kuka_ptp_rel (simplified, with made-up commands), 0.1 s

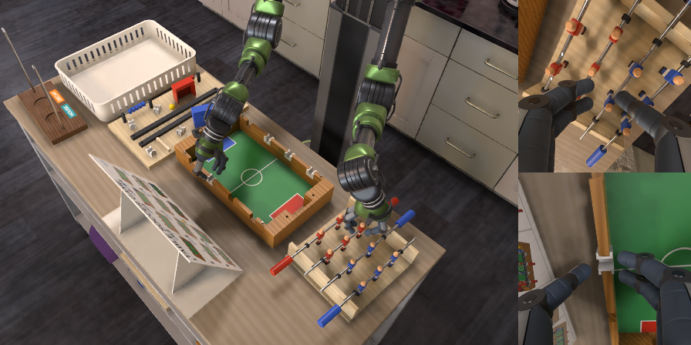R joints -28 34 57 -24 -53 -142, 681 56 960, 6 1 -100, -100 2 -6, 29, tips 0 -24 145, 12 23 146, -12 23 147. L joints 28 28 78 -36 -103 -104, 537 524 1021, -1 -10 -99, -41 91 -9, 23, tips 0 21 145, 12 -20 147, -12 -20 147. Torso joints 763. Base. Camera 1176 781 2056, -43 -44 -78, -72 69 1

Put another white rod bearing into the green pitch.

R: PTP_REL {A1 1.42, A2 -0.28, A3 1.22, A4 0.66, A5 -0.91, A6 -1.99}
R: GRIP(28.9)
L: GRIP(23.7)
